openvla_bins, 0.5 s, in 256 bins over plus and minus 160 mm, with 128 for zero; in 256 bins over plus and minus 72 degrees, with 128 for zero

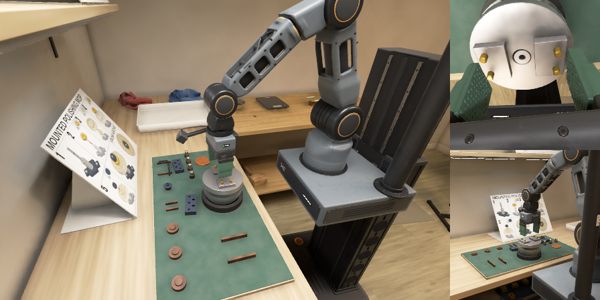R -15 39 672, -2 85 52, -35 -49 80, 77. Base. Camera 526, 2 -85 -52

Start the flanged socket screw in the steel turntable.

70 131 145 129 77 96 59 128 128 128
